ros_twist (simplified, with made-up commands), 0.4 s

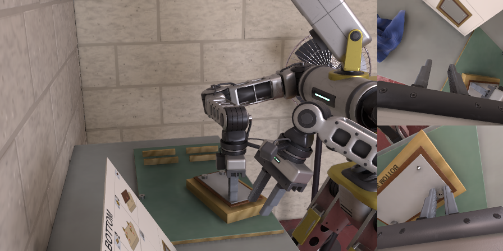R 382 50 68, 0 0 -100, 20 98 0, 15. L 404 281 165, 39 -17 -90, 23 -93 28, 33. Base. Camera 718 1004 585, -21 -93 -31, -97 23 -2

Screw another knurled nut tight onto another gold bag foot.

right_twist: {linear: {x: 0.002, y: 0.003, z: 0.000}, angular: {x: 0.00, y: 0.00, z: -2.09}}
right_gripper: {position: 0.000}
left_twist: {linear: {x: 0.000, y: 0.000, z: 0.000}, angular: {x: 0.00, y: 0.00, z: 0.00}}
left_gripper: {position: 0.033}
cmd_vel: {linear: {x: 0.000, y: 0.000}, angular: {z: 0.000}}
